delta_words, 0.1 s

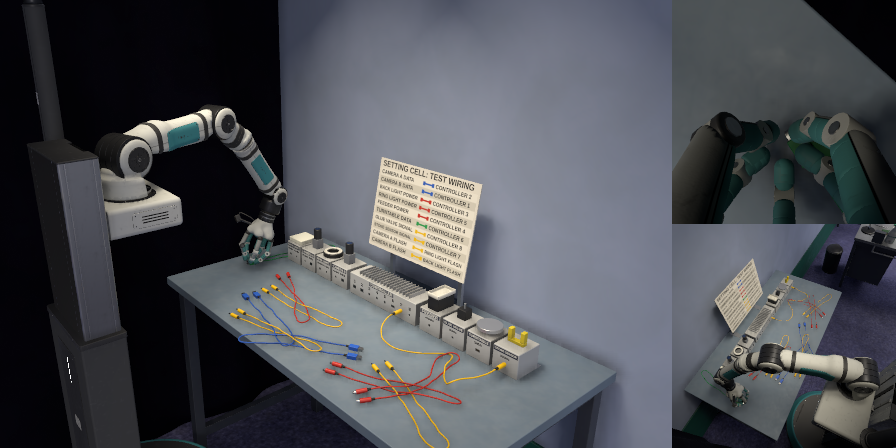R -312 899 2108, -37 91 -18, 82 41 41, 22, tips 0 -20 147, 19 -6 146, 12 12 145, -11 16 147, -19 -6 146. Base. Camera 1748, 0 34 94, 100 0 0

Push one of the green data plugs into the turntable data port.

R left 3 down 2 near 16 tipaway 0 open 3t500500500i500500500m500506503r500500500l500500500 B500500500
